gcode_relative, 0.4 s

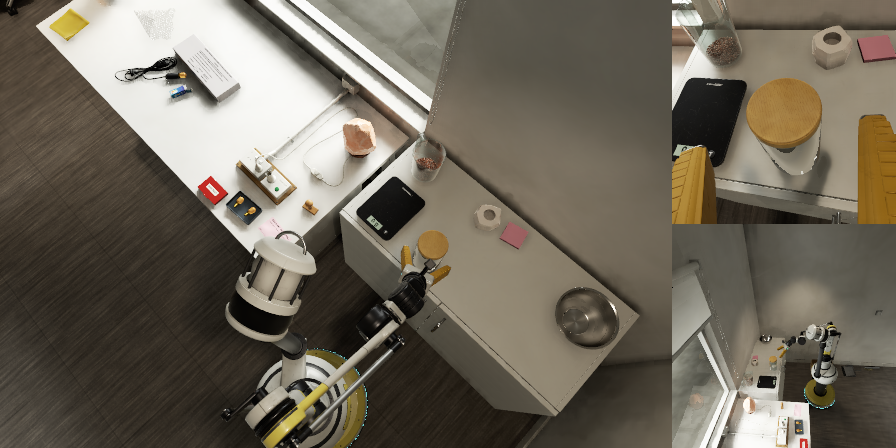R 407 438 247, 32 63 -71, 89 -46 0, 111. Camera 203 49 1649, -5 34 -94, 100 2 -5

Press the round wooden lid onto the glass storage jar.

M2
